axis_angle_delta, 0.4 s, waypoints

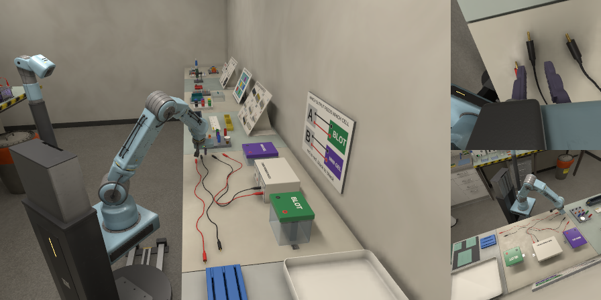R 557 -57 44, 24 24 -94, 69 -72 0, 28. Base. Camera -526 -983 749, 74 51 -44, 56 -83 -2

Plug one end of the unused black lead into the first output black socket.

position: 2.0 1.2 -3.1; rotation: 0.49 0.42 -0.76 0.7
base: 0.0 0.0 0.0
